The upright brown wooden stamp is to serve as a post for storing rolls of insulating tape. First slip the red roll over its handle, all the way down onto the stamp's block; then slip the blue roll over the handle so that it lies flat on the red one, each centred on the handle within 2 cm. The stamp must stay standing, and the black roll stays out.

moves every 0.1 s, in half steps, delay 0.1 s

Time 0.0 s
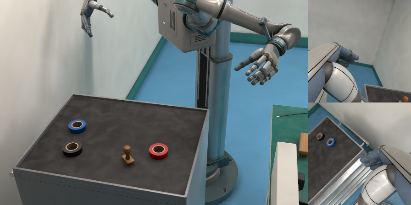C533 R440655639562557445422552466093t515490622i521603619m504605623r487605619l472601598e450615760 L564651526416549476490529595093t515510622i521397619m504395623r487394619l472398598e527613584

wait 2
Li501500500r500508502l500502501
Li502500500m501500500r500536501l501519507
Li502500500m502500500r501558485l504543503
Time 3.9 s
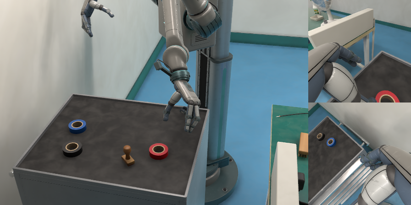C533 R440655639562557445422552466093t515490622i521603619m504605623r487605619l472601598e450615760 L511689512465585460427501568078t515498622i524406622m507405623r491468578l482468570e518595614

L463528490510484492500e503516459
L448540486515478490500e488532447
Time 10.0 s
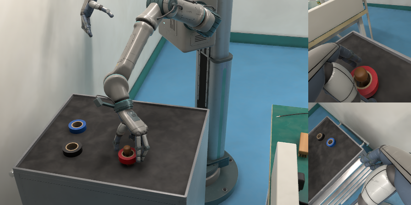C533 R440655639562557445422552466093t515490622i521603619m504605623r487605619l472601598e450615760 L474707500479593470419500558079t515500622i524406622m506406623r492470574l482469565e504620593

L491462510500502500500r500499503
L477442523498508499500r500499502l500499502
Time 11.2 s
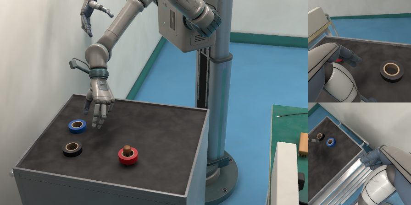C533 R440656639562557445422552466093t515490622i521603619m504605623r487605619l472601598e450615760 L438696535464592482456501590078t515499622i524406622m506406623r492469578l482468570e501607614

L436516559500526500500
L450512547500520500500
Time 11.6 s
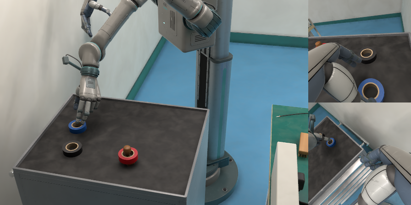C533 R440655639562557445422552466093t515490622i521603619m504605623r487605619l472601598e450615760 L427699546462591487470501595078t515499622i524406622m506406623r492469578l482468570e497609618

Le504500493
hold
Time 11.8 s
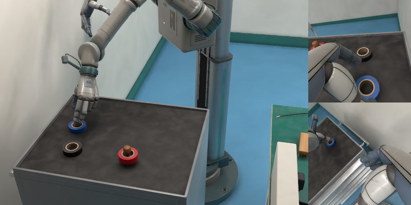C533 R440656639562557445422552466093t515490622i521603619m504605623r487605619l472601598e450615760 L426699546461591487471501596078t515499622i524406622m506406623r492469578l482468570e497609618

hold
L501516498502500501500
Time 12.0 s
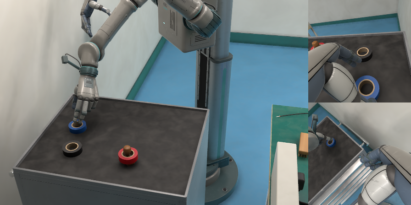C533 R440655639562557445422552466093t515490622i521603619m504605623r487605619l472601598e450615760 L426699546461591487471501596078t515499622i524406622m506406623r492469578l482468570e498609617

L501532498
L501542498
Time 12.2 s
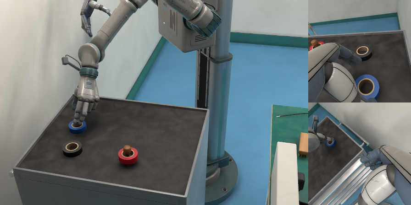C533 R440655639562557445422552466093t515490622i521603619m504605623r487605619l472601598e450615760 L426702546461591488471500596078t515499622i524406622m506406623r492469578l482468570e496610617

L501546498t500494500i500504501m500505500
L500538500t500488500i500510501m500511500
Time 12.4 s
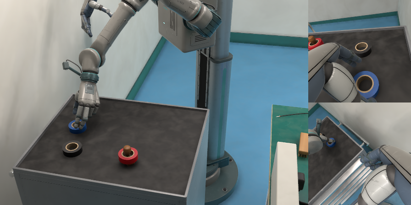C533 R440655639562557445422552466093t515490622i521603619m504605623r487605619l472601598e450615760 L426707546461591488471500596076t515498622i524407622m506407623r492469578l482468570e494613617

L500526500i500511501m500511500
L500512500502500501500t500492500i500513500m500512499
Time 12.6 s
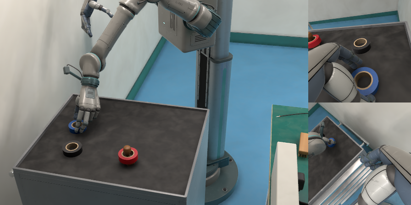C533 R440655639562557445422552466093t515490622i521603619m504605623r487605619l472601598e450615760 L426711546461591488471500596059t515489622i524415623m506415623r492469578l482468570e492615618

Lt500495500i500505500m500505500
Lt500502500i499500500m500501499
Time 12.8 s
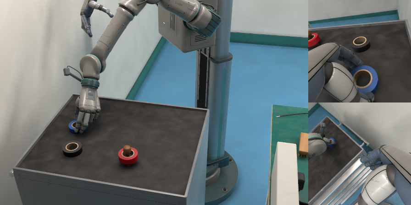C533 R440655639562557445422552466093t515490622i521603619m504605623r487605619l472601598e450615760 L426711546461591489471499596056t515490622i524418623m506418623r492469578l482468570e492615617

Lt501493499i499502500m500503499r500501497l501500498
L500502500t501485498i499507500m500508498r500501496l502501496
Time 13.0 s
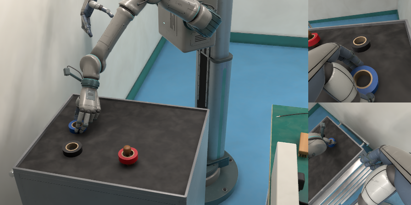C533 R440655639562557445422552466093t515490622i521603619m504605623r487605619l472601598e450615760 L426711546461591489471499596057t515490622i523417623m506418623r492469577l482468570e492615617

Lt501483498i500508500r500501496
Lt501480497i500513499m500513498r500501496l502500496
Lr500501496l502500496
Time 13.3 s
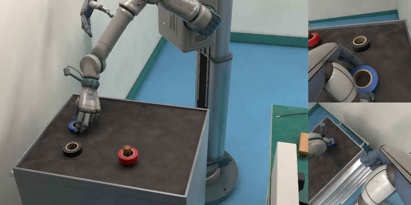C533 R440655639562557445422552466093t515490622i521603619m504605623r487605619l472601598e450615760 L426711546461591489471499596055t515488622i524418623m506418622r492470574l483469566e492615617

Lr500501496l501501496
Lt500480496i499510499r500501496l501501496
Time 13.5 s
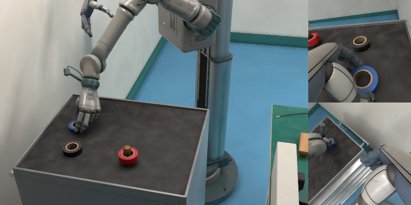C533 R440655639562557445422552466093t515490622i521603619m504605623r487605619l472601598e450615760 L426711546461591489471499596054t516489622i524420623m506419623r492470572l484469563e492615617

L502498499r500501496l500501496
L508488492r500501496
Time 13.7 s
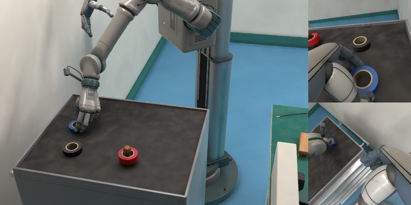C533 R440655639562557445422552466093t515490622i521603619m504605623r487605619l472601598e450615760 L426711546461591489471499596054t516488622i524419623m506419623r492471570l484470561e492615617

L520474481i499511500r500501496l500500498
L536460466500496500500r500500496
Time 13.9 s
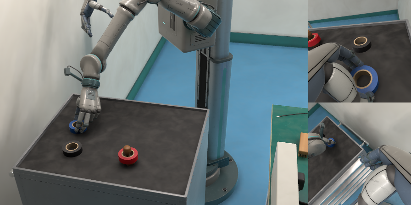C533 R440656639562557445422552466093t515490622i521603619m504605623r487605619l472601598e450615760 L427709545461591489471499596054t515488622i524419623m506419623r492472568l483470559e494613616

L550456453500492500500e538470473
L557458443500490500500m500513498r500500497l501499499
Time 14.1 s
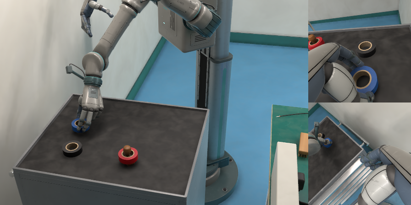C533 R440655639562557445422552466093t515490622i521603619m504605623r487605619l472601598e450615760 L432705540461591488469499595053t515488622i525420623m506419623r492472566l483470558e498609614

L562464438500490500500
L565468437500490500500
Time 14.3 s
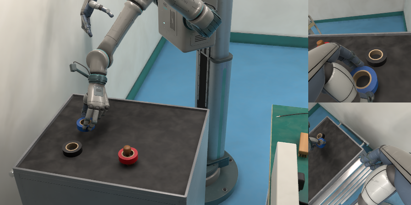C533 R440655639562557445422552466093t515490622i521603619m504605623r487605619l472601598e450615760 L439700534462591487465499594053t515488622i525420623m506419623r492472565l483469557e503607611

L567470437500488500500
L567474437500488500500e541488465
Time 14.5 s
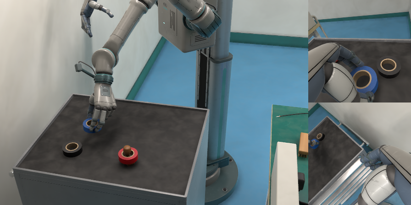C533 R440656639562557445422552466093t515490622i521603619m504605623r487605619l472601598e450615760 L446697527462591485462499592053t515488622i525420623m506419623r492472565l484469557e507605608

L567478435500488500500e541492464
L568482433498490499500e536498466
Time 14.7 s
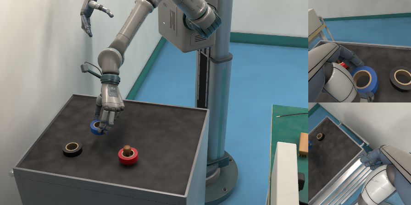C533 R440655639562557445422552466093t515490622i521603619m504605623r487605619l472601598e450615760 L453694520463591484457499590053t515488622i525420623m506419623r492472565l484469557e512604604

L567486435499490498500
L562490438500490500500
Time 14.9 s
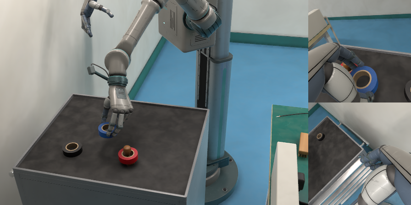C533 R440656639562557445422552466093t515490622i521603619m504605623r487605619l472601598e450615760 L461692512464591482454499589053t515488622i525420623m506419623r492472565l484469556e515604600

L559494443500490500500
L548498455498492499500
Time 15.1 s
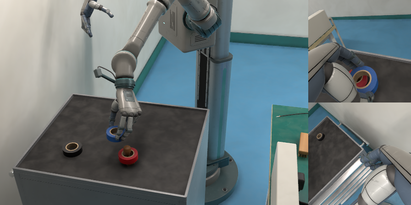C533 R440655639562557445422552466093t515490622i521603619m504605623r487605619l472601598e450615760 L468692505465592481451499587053t515488622i525420623m506419623r492472565l484469556e518605597

L531502471498494499500
L514502485
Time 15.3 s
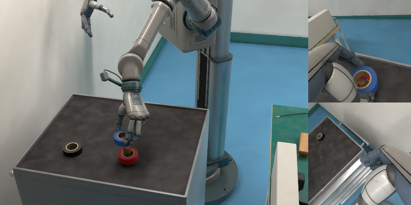C533 R440655639562557445422552466093t515490622i521603619m504605623r487605619l472601598e450615760 L473692501465591480448499586053t515488622i525420623m506419623r492472565l484469556e519606595

hold
hold
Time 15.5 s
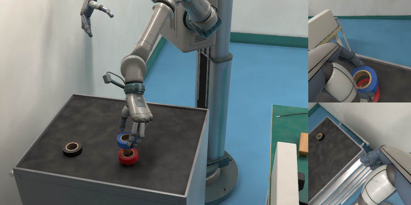C533 R440655639562557445422552466093t515490622i521603619m504605623r487605619l472601598e450615760 L474692500465591479448500585053t515488622i525420623m506419623r492472565l484469556e519606595

hold
L496504501500500494500
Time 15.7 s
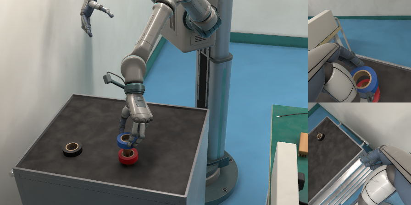C533 R440655639562557445422552466093t515490622i521603619m504605623r487605619l472601598e450615760 L474692500465591479448500585053t515488622i525420623m506419623r492472565l484469556e519606595

L494512500501500488500
L496522501
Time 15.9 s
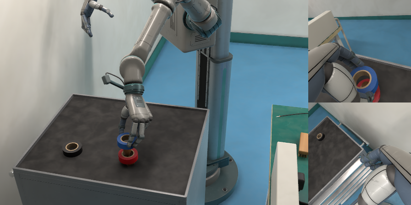C533 R440655639562557445422552466093t515490622i521603619m504605623r487605619l472601598e450615760 L473693500470593479448502585053t515488622i525420623m506419623r492472565l484469556e518607595

L498530499e490514491
L500532500e490514491
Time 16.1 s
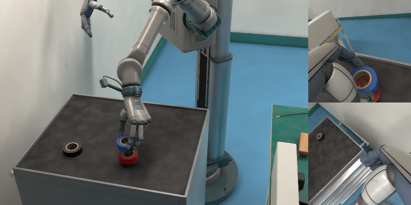C533 R440656639562557445422552466093t515490622i521603619m504605623r487605619l472601598e450615760 L473696500471593479448502585053t515488622i525420623m506419623r492472565l484469556e516609594

L500532500
L500526500
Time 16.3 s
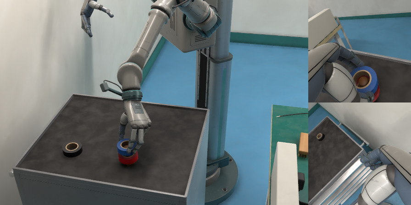C533 R440655639562557445422552466093t515490622i521603619m504605623r487605619l472601598e450615760 L473700500470593480448502585053t515488622i525420623m506419623r492472565l484469556e515610593

L500518500
L500510500
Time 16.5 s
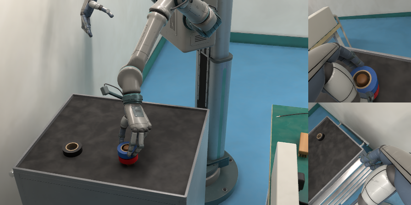C533 R440656639562557445422552466093t515490622i521603619m504605623r487605619l472601598e450615760 L473702500470593479448502585053t515488622i525420623m506419623r492472565l484469556e514611593

hold
hold
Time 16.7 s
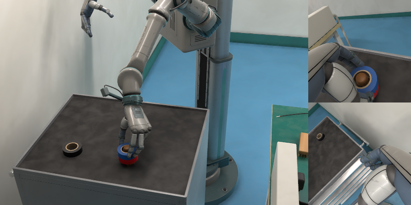C533 R440655639562557445422552466093t515490622i521603619m504605623r487605619l472601598e450615760 L473702500470593479448502585053t515488622i525420623m506419623r492472565l484469556e513612593

hold
Lt501490499i499505500m500507499
L500502500t501500500i501500500m500501500r500499500
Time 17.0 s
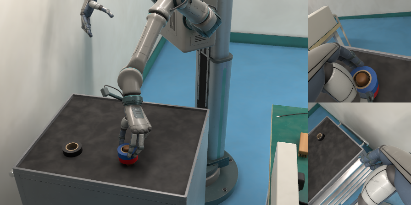C533 R440656639562557445422552466093t515490622i521603619m504605623r487605619l472601598e450615760 L473702500470593479448502585054t515488622i525420623m506418623r492472565l484469556e513612593

Lt500502500i500498500m500498500r500500499
Lt499504500i500496500m500496500r500501500
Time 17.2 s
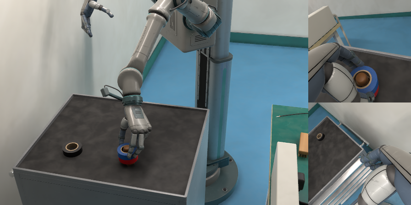C533 R440655639562557445422552466093t515490622i521603619m504605623r487605619l472601598e450615760 L473702500470593479448502585056t516489622i525418623m506417623r493471565l484469557e513612593

L500500500501500498500t499510499i499491499m500489499r500500503l500500502
Lt500516499i499484497m500483499r499500505l499500509
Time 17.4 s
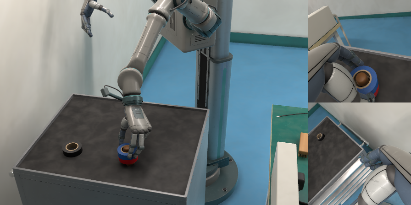C533 R440655639562557445422552466093t515490622i521603619m504605623r487605619l472601598e450615760 L473703500471593480448502585065t515493622i525414623m506413623r493472566l484469557e513612593

L500500500t500511500i499487498m500487500r499498507l499500506
L500498500t500505500m500494500r499499506l500500506
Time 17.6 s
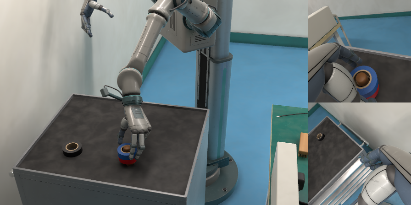C533 R440655639562557445422552466093t515490622i521603619m504605623r487605619l472601598e450615760 L473703500471594480448502585086t515504622i524404621m506402623r492471571l482469563e513612593

L500484500l500499506
L502466501r500499503l500499506
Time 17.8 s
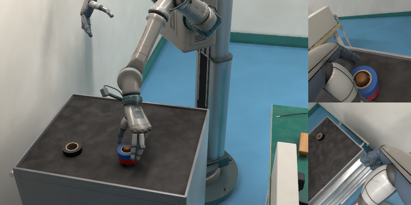C533 R440656639562557445422552466093t515490622i521603619m504605623r487605619l472601598e450615760 L473701500471594480448502585088t515504622i524401621m506401623r492471574l483469565e514611593

L505444505r500499503l500498505
L512428509r500499502l500499502e539462515
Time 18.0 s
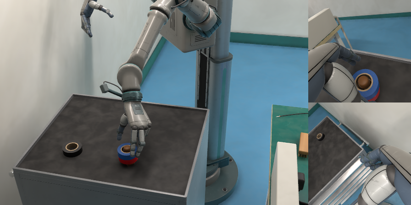C533 R440656639562557445422552466093t515490622i521603619m504605623r487605619l472601598e450615760 L474695500471594480448502585088t515504622i524401621m506401623r492470576l482468568e516608594

L528424520r500499501l500499502e550452522
L542430528r500499501e553448533
